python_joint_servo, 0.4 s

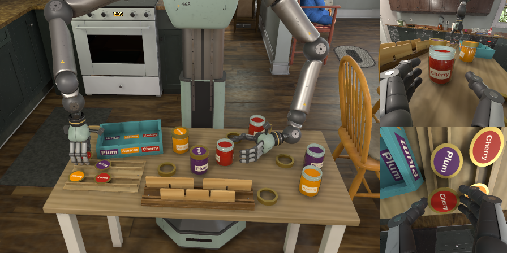R joints 71 58 -112 81 -48 -5 112, 483 -434 857, 4 1 -100, 100 3 4, 62, tips 0 -40 145, 23 39 147, 0 39 147, -23 38 147. L joints 15 47 -79 66 17 58 130, 395 168 856, 34 -94 -7, -94 -34 1, 90, tips 0 55 145, 23 -54 147, 0 -53 147, -23 -53 147. Torso joints 912. Base. Camera 1536 79 1703, -83 -8 -55, -8 100 -2
right.servo_j([1.237, 1.012, -1.953, 1.422, -0.844, -0.095, 1.952])
right.gripper.move(0.062)
right.move_thumb(0.000, -0.040, 0.145)
right.move_index(0.023, 0.039, 0.147)
right.move_middle(0.000, 0.039, 0.147)
right.move_ring(-0.023, 0.038, 0.147)
left.servo_j([0.271, 0.815, -1.381, 1.150, 0.302, 1.020, 2.266])
left.gripper.move(0.090)
left.move_thumb(0.000, 0.055, 0.145)
left.move_index(0.023, -0.054, 0.147)
left.move_middle(0.000, -0.053, 0.147)
left.move_ring(-0.023, -0.053, 0.147)
torso.move(0.912)
base.move(0.000, 0.000, 0.000)

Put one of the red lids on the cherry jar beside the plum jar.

right.gripper.move(0.060)
right.move_middle(0.000, 0.038, 0.147)
left.servo_j([0.270, 0.807, -1.381, 1.137, 0.299, 1.021, 2.262])
left.gripper.move(0.091)
left.move_middle(0.000, -0.054, 0.147)
left.move_ring(-0.023, -0.054, 0.147)
